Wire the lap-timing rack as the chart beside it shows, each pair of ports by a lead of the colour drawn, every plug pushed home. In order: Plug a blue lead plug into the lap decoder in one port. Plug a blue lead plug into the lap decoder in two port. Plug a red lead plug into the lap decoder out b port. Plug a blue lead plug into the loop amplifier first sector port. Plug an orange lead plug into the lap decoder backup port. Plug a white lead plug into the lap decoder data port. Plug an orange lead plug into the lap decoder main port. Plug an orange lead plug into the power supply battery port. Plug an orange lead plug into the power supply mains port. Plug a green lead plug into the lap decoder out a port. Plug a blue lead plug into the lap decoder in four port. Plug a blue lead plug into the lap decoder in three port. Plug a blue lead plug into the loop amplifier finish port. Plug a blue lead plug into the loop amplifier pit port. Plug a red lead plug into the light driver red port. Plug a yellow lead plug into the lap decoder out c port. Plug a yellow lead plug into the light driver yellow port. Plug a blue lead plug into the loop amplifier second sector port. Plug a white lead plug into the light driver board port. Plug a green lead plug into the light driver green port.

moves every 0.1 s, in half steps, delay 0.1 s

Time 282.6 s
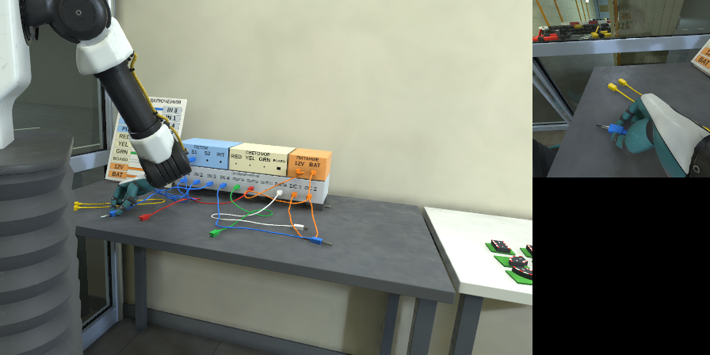C513 R393600521464579450419500559005t516532624i516558626m507545564r490542558l478541552e444547456

R502438501t500512496r500501499
R505424503t501513496i502487495m500500499l500501499
R507426504500504500500t502514496i503486495
R510426507501522498500t501513496i502487495r500501499
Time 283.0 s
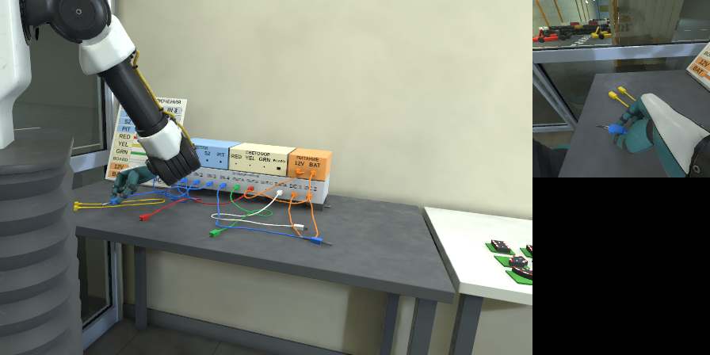C513 R393589522464579450419500559004t515532624i516558625m507545564r490542557l478542552e449544455

R509422509504542497500
R506416510505552496500t502514496i502486495
R501408512505556496500t502517495i503483494
R499408515505558496500t502520493i503481492
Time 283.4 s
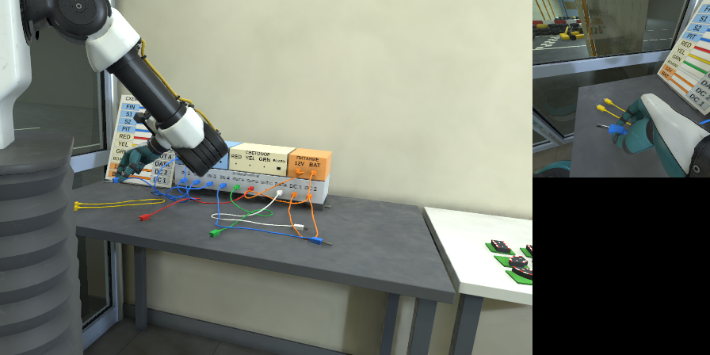C513 R395575524455581462436501577004t515532624i516558625m507545563r490543556l478542551e465537450

R499414518503560495500t503522492i504478490
R507420522503560495500t503525490i505475488
R515426524501560494500t503527489i505473487
R528442529500558496500
